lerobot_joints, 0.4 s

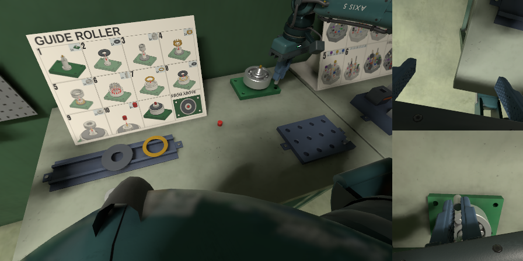R joints 107 59 -116 77 -79 82 3, 509 -429 113, -1 0 -100, -20 98 0, 11. L joints 107 91 -99 133 -85 96 -138, 300 352 146, 0 0 -100, 0 -100 0, 110. Torso joints 395. Base. Head -17 52. Camera 102 -22 466, 59 -18 -78, -29 -96 0
{"right_j1.pos": 107.0, "right_j2.pos": 59.4, "right_j3.pos": -115.8, "right_j4.pos": 77.1, "right_j5.pos": -79.1, "right_j6.pos": 81.8, "right_j7.pos": 3.5, "right_grip.pos": 10, "left_j1.pos": 106.5, "left_j2.pos": 90.7, "left_j3.pos": -98.8, "left_j4.pos": 132.9, "left_j5.pos": -84.9, "left_j6.pos": 95.7, "left_j7.pos": -137.5, "left_grip.pos": 100, "t1.pos": 395.2, "forward.pos": 0.0, "left.pos": 0.0, "turn_left.pos": 0.0, "pan.pos": -17.1, "tilt.pos": 51.6}

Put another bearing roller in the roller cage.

{"right_j1.pos": 102.2, "right_j2.pos": 48.4, "right_j3.pos": -113.5, "right_j4.pos": 61.6, "right_j5.pos": -76.2, "right_j6.pos": 81.6, "right_j7.pos": -1.1, "right_grip.pos": 7, "left_j1.pos": 106.5, "left_j2.pos": 90.8, "left_j3.pos": -98.8, "left_j4.pos": 132.9, "left_j5.pos": -84.8, "left_j6.pos": 95.8, "left_j7.pos": -137.5, "left_grip.pos": 100, "t1.pos": 395.2, "forward.pos": -0.1, "left.pos": 0.1, "turn_left.pos": 0.0, "pan.pos": -17.1, "tilt.pos": 51.6}
